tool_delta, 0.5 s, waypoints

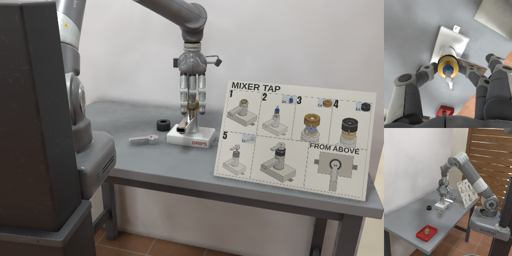R 4 371 1171, 0 100 -1, 5 -1 -100, 41, tips 0 -33 175, 30 94 176, 0 31 177, -30 95 176. Camera 528, 0 38 93, 100 -1 0

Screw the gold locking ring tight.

R499500500500500497505t500496500i500500500m500503501r500500500
